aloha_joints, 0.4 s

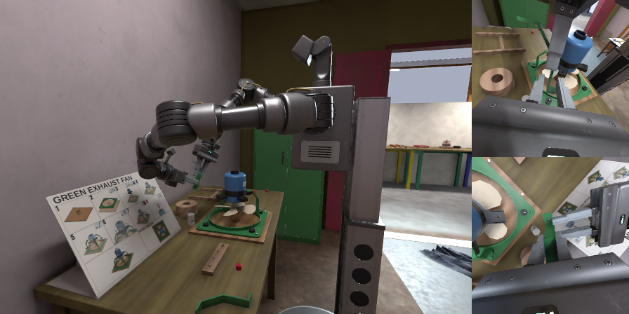R joints 114 -6 -127 94 -28 7 -139, 531 105 244, 18 38 -91, 39 82 42, 21. L joints 86 34 -109 73 -37 63 -144, 541 139 220, -38 -82 -43, -91 42 1, 24. Torso joints 788. Base. Camera 51 950 459, 34 -93 -14, -94 -34 0
[1.500, 0.589, -1.900, 1.275, -0.651, 1.093, -2.517, 0.22, 1.996, -0.112, -2.219, 1.632, -0.494, 0.117, -2.430, 0.19, 0.788, 0.000, 0.000, 0.000]

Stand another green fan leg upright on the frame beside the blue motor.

[1.531, 0.778, -1.843, 1.514, -0.680, 0.791, -2.383, 0.22, 2.011, -0.162, -2.181, 1.672, -0.623, 0.047, -2.191, 0.00, 0.788, 0.000, 0.000, 0.000]
